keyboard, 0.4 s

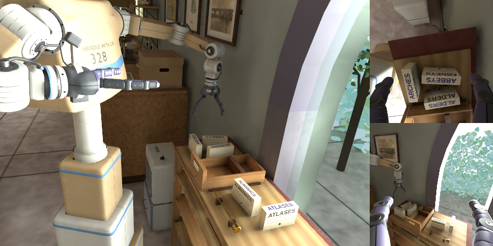R -107 146 571, 74 7 67, 67 -2 -74, 126, tips 0 -74 146, 0 74 147. L 143 478 1235, 0 100 0, 99 0 17, 126, tips 0 75 146, 0 -74 147. Base. Camera 667, 2 40 92, 100 -5 0

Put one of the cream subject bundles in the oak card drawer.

B 7 1 -5.2
